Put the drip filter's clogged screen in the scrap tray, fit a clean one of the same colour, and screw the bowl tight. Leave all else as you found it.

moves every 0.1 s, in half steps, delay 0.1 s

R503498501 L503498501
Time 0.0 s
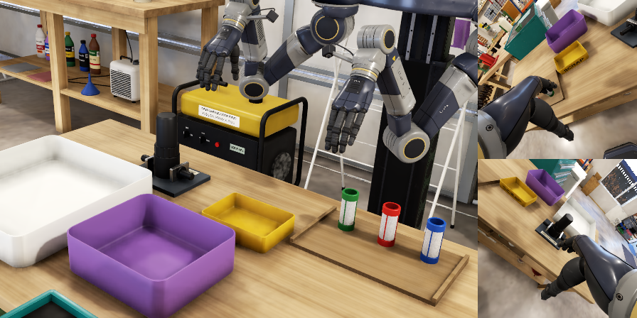C524 R495609620500600500448500414096t515488623i521606624m504606625r487607622l472604602e518625678 L562620554500600500551500586096t515512623i521394624m504394625r487393622l472396602e612635591

R503494501 L503496501
R503486501e500488500 L503486501e500488500
R503474501e502474499 L503474501e502474499
R503460501e500464500 L503462501e500462500
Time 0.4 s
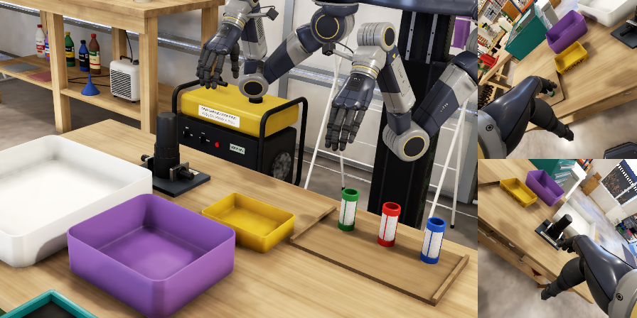C524 R495606620500600500448500414096t515488623i521606624m504606625r487607622l472604602e517622678 L562617554500600500551500586096t515512623i521394624m504394625r487393622l472396602e612632591

R504450500e496454500 L504452500e496456500
R503446501e491450500 L503446501e492450497
R503452501e496454500 L503452501e495454498
R503458501e500460500 L503458501e500460500
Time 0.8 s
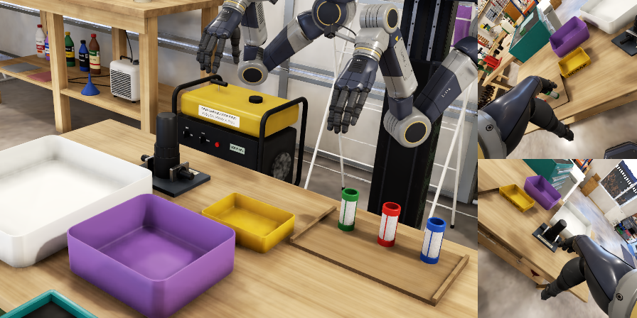C524 R495597620500600500448500414096t515488623i521606624m504606625r487607622l472604602e516613678 L562607554500600500551500586096t515512623i521394624m504394625r487393622l472396602e611624591

R504460500e502462499 L503460501e500460500
R504458500e502462499 L503460501e500460500
R503458501e500460500 L503458501e500460500
R503458501e500460500 L503460501e500460500
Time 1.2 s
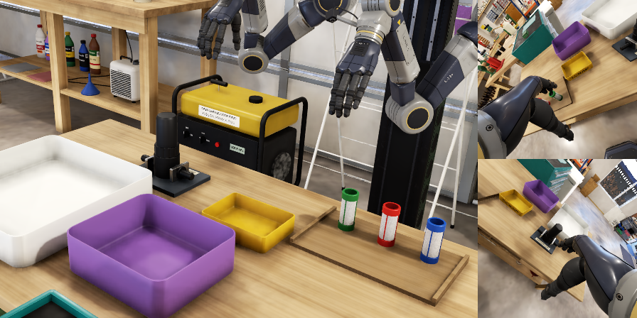C524 R495588620500600500448500414096t515488623i521606624m504606625r487607622l472604602e516604678 L562598554500600500551500586096t515512623i521394624m504394625r487393622l472396602e611615591

R503460501e502462499 L503460501e501460502
R503460501e502462499 L504460500e501460502
R503460501e502462499 L504460500e500460500
R504460500e500462500 L503460501e502462499
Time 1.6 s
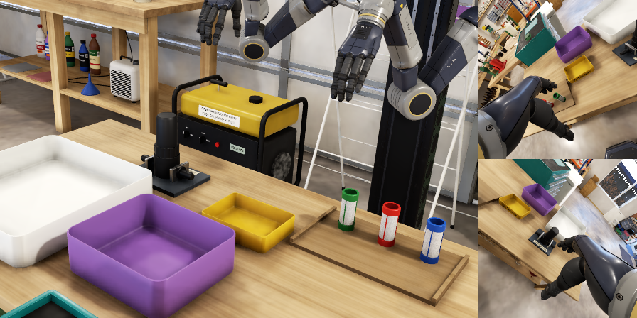C524 R495579620500600500448500414096t515488623i521606624m504606625r487607622l472604602e516596678 L562590554500600500551500586096t515512623i521394624m504394625r487393622l472396602e611606591

R504460500e502462499 L503460501e502460499
R503466501e507466501 L503466501e505464502
R503476501e510476502 L503478501e508474503
hold
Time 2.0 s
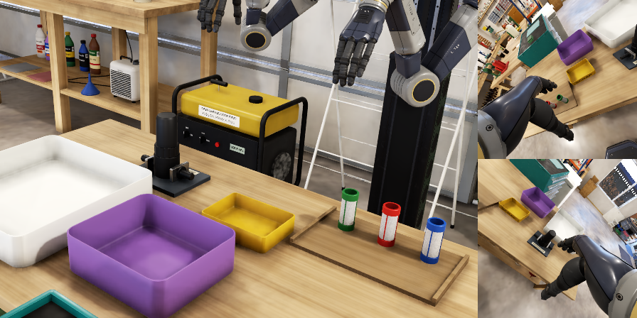C524 R495571620500600500448500414096t515488623i521606624m504606625r487607622l472604602e517587678 L562582554501600500551500586096t515512623i521394624m504394625r487393622l472396602e611598591

hold
hold
hold
hold
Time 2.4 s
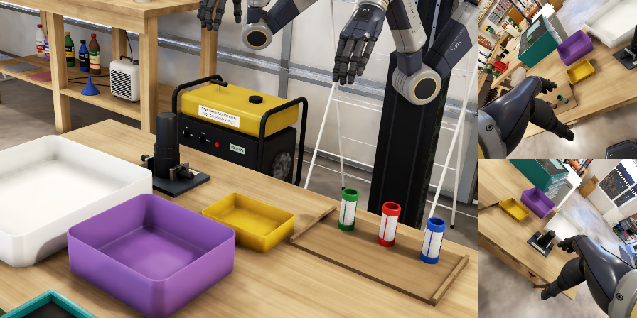C524 R495571620500600500448500414096t515488623i521606624m504606625r487607622l472604602e518586678 L562582554500600500551500586096t515512623i521394624m504394625r487393622l472396602e612596591

hold
B505493500
B513481500
B521469500
L487502500 B527460499
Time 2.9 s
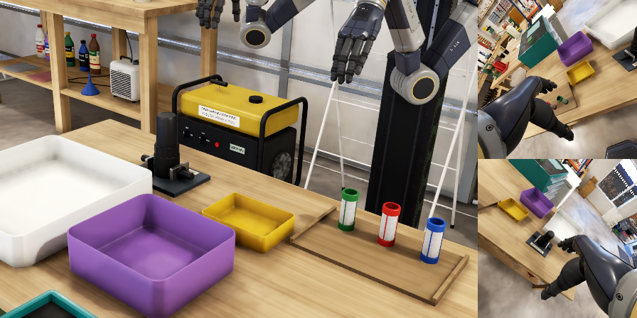C524 R492570620499600500448500414096t515488623i521606624m504606625r487607622l472604602e513586678 L560581554500600500551500586096t515512623i521394624m504394625r487393622l472396602e608596591

B530456499
B530457500
B525462500
B518472500
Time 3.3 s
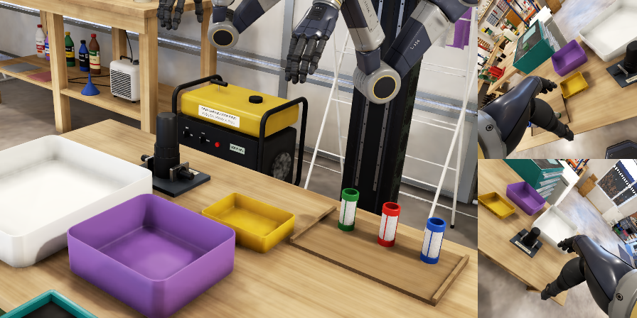C524 R467571619501600500448500415096t515488623i521606624m504606625r487607622l472604602e491586677 L534582552501600500552500586096t515512623i521394624m504394625r487393622l472396602e585596590

B510485500
hold
hold
hold
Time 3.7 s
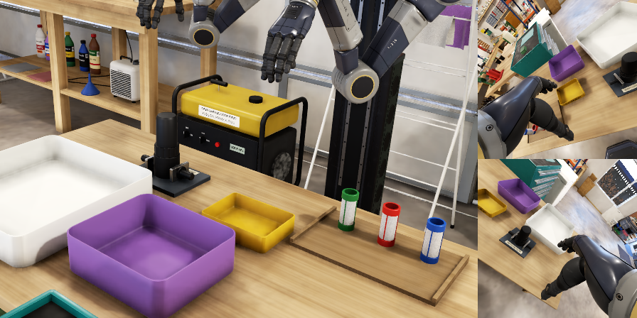C524 R458571619500600500448500415096t515488623i521606624m504606625r487607622l472604602e481586677 L525581552501600500552500586096t515512623i521394624m504394625r487393622l472396602e576596590

hold
hold
hold
hold
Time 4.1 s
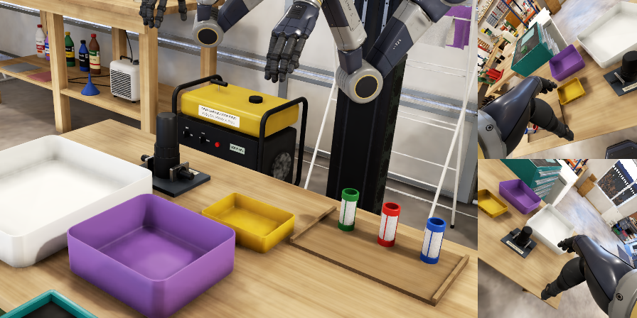C524 R459571618500600500448500415096t515488623i521606624m504606625r487607622l472604602e482586677 L526581552500600500552500586096t515512623i521394624m504394625r487393622l472396602e576596590

hold
hold
hold
R502516481500512500500t500508501i500492501m500492500r500492500l500494503e506500508 L501510479500504500500t500492501i500508501m500508500r500508500l500506503
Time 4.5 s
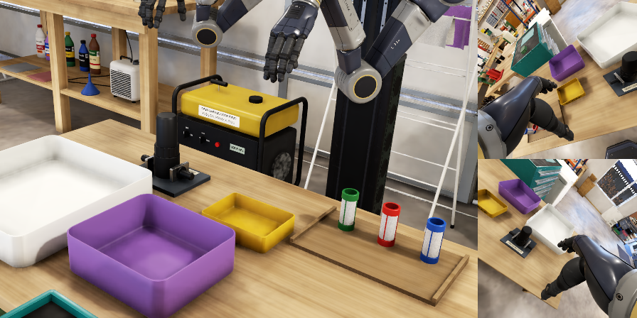C524 R459571618500600500448500415096t515488623i521606624m504606625r487607622l472604602e482586677 L526581552500600500552500586096t515512623i521394624m504394625r487393622l472396602e576596590

R505534460500526500500t500511501i500488501m500488500r500488500l500491505e508500516 L500522458500506500500t500489501i500512501m500512500r500512500l500509505
R510546442500536500500t500512501i500487501m500488500r500488500e503494516 L502534439500510500500t500488501i500513501m500512500r500512500
R510554433500542500500t500505500i500496500m500495500r500495500l501494503e495496498 L503538428501512502500t500488500i500511500m500512500r500512500l501506503
R510558429499544503500t500502500m500499500r500496500l501497501e490508469 L502540421501512502500t500488500i500511500m500512500r500512500l501509503
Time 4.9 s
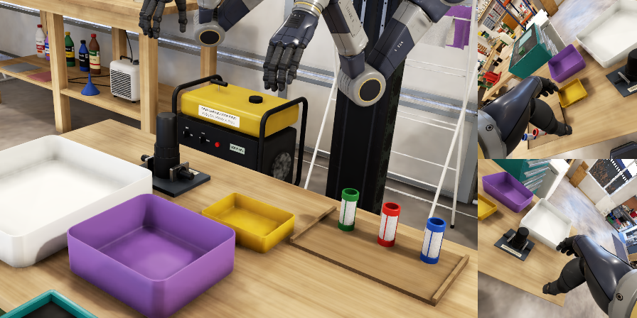C524 R459579609501600501431501428078t515500624i521592626m504594625r488594622l472596607e482585678 L526587542501600500557499582078t515500624i521408626m504406625r488406622l472404607e580598586

R511558426499546503500t500508501i500497500m500498500l500497501e488516443 L502542421499512503500t500495500i500501500m500501500r500506500l501507502
R511556426498548501500t500503500i500498500m500497500e485514427 L502542421498512501500t501483499i500508500m500504500r500505500l500507501
R510554424498550501500t500507500i500497500m500498500r500499500 L502540421498512501500t500498500i500501500m500501500l499502499
R509550422501552502500t500498500i500500499m500498500 L500538427499510503500t500487499i500509499m500506499
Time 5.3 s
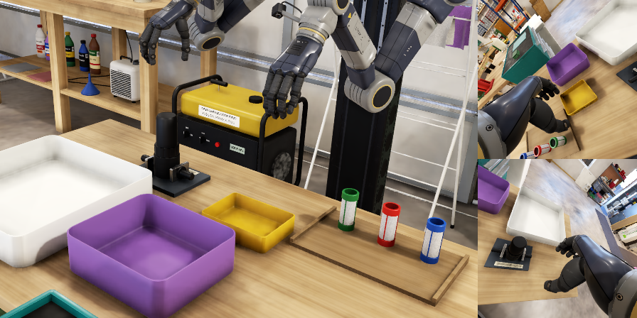C524 R461591594501600500412501452071t515505625i521590626m504592625r488592622l473590609e480588668 L526596526501600500563499578060t515489624i521415626m504413625r488415622l474416610e582599582

R510546420501552502500t500498500m500499500 L501534433499510503500t499505500i500500499m500503500
R511542421498550501500i500501500 L503528445498508501500i500499500
R511540430498546501500e482474417 L502520463498506501500
R509532445500536500500e464448440 L503508483
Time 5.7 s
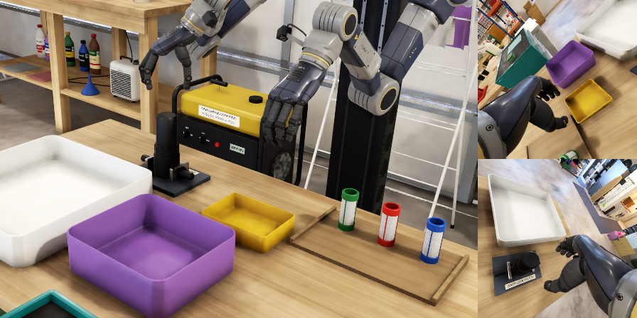C524 R462602577500600500401500489071t515504625i521590625m504590625r488591622l473589609e478589647 L525603511501600500569499573053t515486624i521419625m504418625r488417622l472416609e583599576

R506520462500526500500e468450453 L503500496
R504508480498514501500e485472474
Re494490492
hold
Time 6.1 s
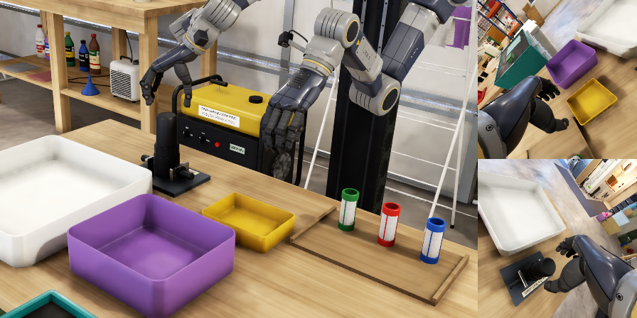C524 R463607567500600501401500510071t515504625i521591625m504590625r488591622l473589609e472580637 L525605509500600500570500572056t515489624i521418626m504418625r488417622l472415609e584598576

L503498501
R503498501500500500500
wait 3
L504498503
R504498503
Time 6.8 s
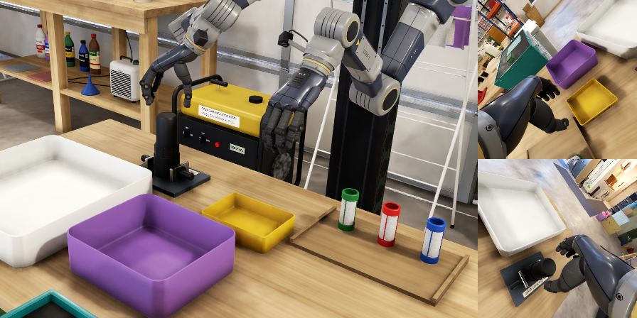C524 R463607567500600500401500510071t515504625i521591625m504590625r488591622l473589609e472580636 L525605509500600500570500572056t515489624i521418626m504418625r488417622l472415609e583598576

Re496494500
L503498501
hold
hold
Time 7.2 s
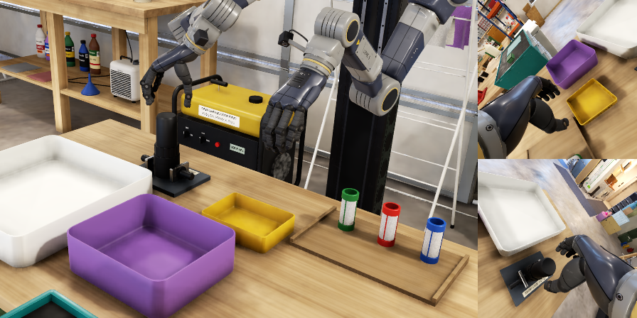C524 R463607568500600500401500510071t515504625i521591625m504590625r488591622l473589609e471579637 L525605509500600500570500572056t515489624i521418626m504418625r488417622l472415609e584599576

R500516500t500507500i500492500m500492500r500492500l500493500
R498536501t500510500i500488500m500488500r500488500l500490500
R499550503t500510500i500488500m500488500r500488500l500490500
R499552503t500509500i500488500m500488500r500488500l500491499
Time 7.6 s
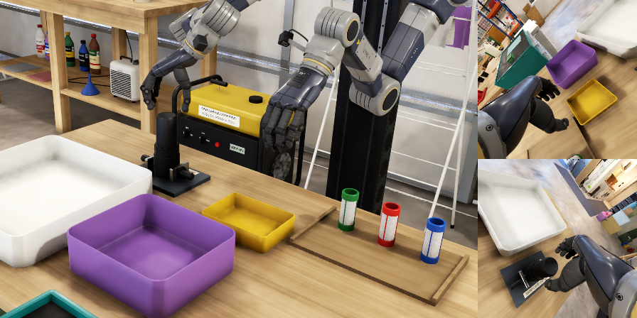C524 R463611567500600500401500510059t515509625i521583625m504583625r488584622l473582610e472581638 L525605509500600500570500572056t515489624i521418626m504418625r488417622l472415609e583599576

R500544500t500509500i500488500m500488500r500488500l500490500e509512509
R503532501t500510500i500501500m500495500r500495500l500496500e504506505
R505520502t500506499i500497499m500499499r500497500l500498500
Rt502520496i499490498m500495498r500499500
